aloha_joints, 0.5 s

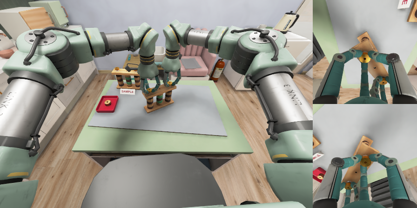R joints 105 15 -107 63 -104 103 -10, 614 -105 160, 0 0 -100, -92 -40 0, 19, tips 0 -16 145, 16 11 146, -16 5 145. L joints 106 8 -103 71 -104 103 52, 562 7 162, 0 0 -100, 92 39 0, 19, tips 0 17 145, 15 -6 145, -16 -11 146. Torso joints 298. Base. Camera 109 -5 534, 68 -4 -73, -6 -100 0
[1.845, 0.132, -1.797, 1.236, -1.812, 1.793, 0.905, 0.14, 0.000, 0.017, 0.145, 0.015, -0.006, 0.145, -0.016, -0.011, 0.146, 1.839, 0.257, -1.860, 1.100, -1.816, 1.806, -0.180, 0.13, 0.000, -0.016, 0.145, 0.016, 0.011, 0.146, -0.016, 0.005, 0.145, 0.298, 0.000, 0.000, 0.000]

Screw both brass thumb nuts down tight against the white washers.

[1.878, 0.127, -1.855, 1.244, -1.738, 1.734, -0.284, 0.03, 0.000, -0.006, 0.131, -0.015, 0.005, 0.125, 0.012, 0.010, 0.123, 1.811, 0.264, -1.796, 1.095, -1.886, 1.859, 1.013, 0.03, 0.000, 0.008, 0.131, -0.014, -0.010, 0.121, 0.016, -0.006, 0.123, 0.299, 0.000, 0.000, 0.000]
